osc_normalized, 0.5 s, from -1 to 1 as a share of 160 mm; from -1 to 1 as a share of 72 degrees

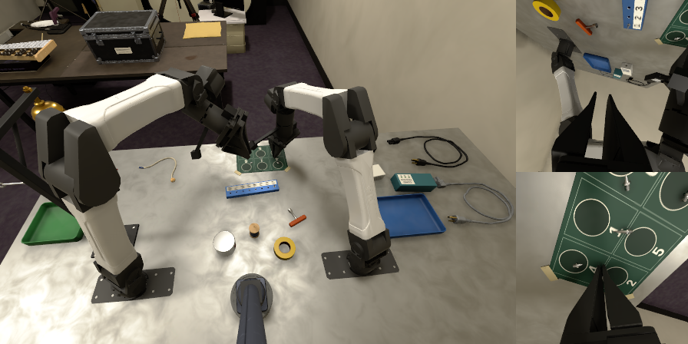R 457 -120 815, 5 -6 -100, 79 61 1, 4. L 326 -14 979, -30 -80 -52, 95 -27 -13, 16. Camera -86 -7 1437, 60 -6 -80, -9 -100 0

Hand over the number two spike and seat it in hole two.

[-0.064, 0.071, 0.194, 0.057, -0.089, 0.140, 0.92, 0.003, 0.000, 0.002, -0.002, -0.003, -0.002, 0.57]
